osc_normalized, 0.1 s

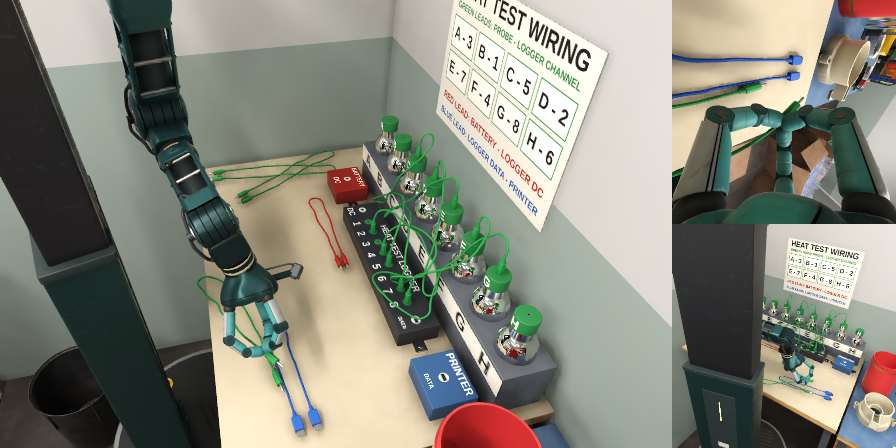R 97 -268 82, -8 -70 -71, -51 -58 63, 1, tips 0 -10 137, 4 3 134, -9 5 137. Base. Camera -55 -745 797, 39 65 -65, 86 -51 1

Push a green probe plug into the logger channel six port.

[0.057, 0.001, 0.017, -0.026, 0.123, 0.186, 0.89, 0.000, 0.007, -0.006, 0.000, 0.000, -0.006, 0.000, 0.000, -0.006, 0.000, 0.000, 0.000]
